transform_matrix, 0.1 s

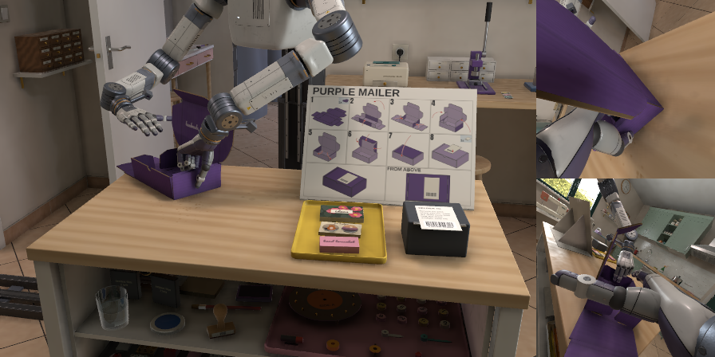R 507 -34 79, -3 53 -85, 19 84 52, 96, tips 119 9 56, 24 133 108, 4 139 114, -16 133 109, -39 126 82. L 540 218 31, 27 5 -96, 8 99 7, 4, tips 16 -39 122, 24 -58 124, 7 -58 123, -10 -43 56, -22 -42 51. Base. Camera 1351 1331 541, -65 -68 -34, -72 70 -1
right matrix: -0.982 0.187 -0.025 0.507 0.146 0.836 0.530 -0.034 0.121 0.516 -0.848 0.079; gripper: 0.096; thumb: 0.119 0.009 0.056; index: 0.024 0.133 0.108; middle: 0.004 0.139 0.114; ring: -0.016 0.133 0.109; little: -0.039 0.126 0.082
left matrix: -0.958 0.079 0.275 0.540 0.095 0.994 0.045 0.218 -0.270 0.070 -0.960 0.031; gripper: 0.004; thumb: 0.016 -0.039 0.122; index: 0.024 -0.058 0.124; middle: 0.007 -0.058 0.123; ring: -0.010 -0.043 0.056; little: -0.022 -0.042 0.051
base: 0.000 0.000 0.000

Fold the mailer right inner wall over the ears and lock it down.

right matrix: -0.982 0.188 -0.027 0.507 0.145 0.836 0.529 -0.035 0.122 0.516 -0.848 0.078; index: 0.024 0.132 0.108; middle: 0.004 0.139 0.115
left matrix: -0.961 0.080 0.264 0.541 0.080 0.997 -0.012 0.219 -0.264 0.010 -0.964 0.032; gripper: 0.000; thumb: 0.017 -0.061 0.113; index: 0.021 -0.044 0.119; middle: 0.006 -0.046 0.117; little: -0.021 -0.041 0.051
